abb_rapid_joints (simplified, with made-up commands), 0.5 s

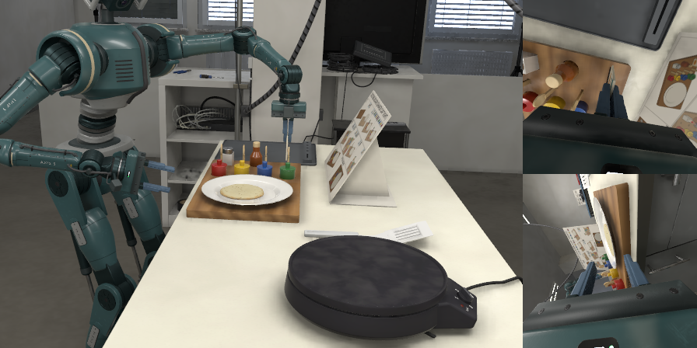R joints -37 44 -6 129 46 -6 74, 362 -197 921, 83 51 -24, -20 -12 -97, 50. L joints 100 37 -115 78 -78 74 -33, 545 240 966, -1 0 -100, 94 34 -1, 3. Torso joints 445. Base. Camera 1208 -1494 1432, -38 87 -30, 91 41 3
T_ROB_R: MoveAbsJ [-37.1,44.0,-5.8,129.5,45.6,-5.7,74.1], v10, fine, tool0;
T_ROB_R: g_MoveTo 49.9;
T_ROB_L: MoveAbsJ [100.0,36.9,-115.3,78.2,-77.6,73.6,-32.6], v10, fine, tool0;
T_ROB_L: g_MoveTo 3.2;
Set_torso [445.5];
Set_base [0.0,0.0,0.0];

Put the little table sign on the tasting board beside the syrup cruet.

T_ROB_L: MoveAbsJ [99.0,36.0,-115.3,78.0,-78.3,72.3,-31.8], v10, fine, tool0;
T_ROB_L: g_MoveTo 0.2;
Set_base [0.0,-0.1,0.0];
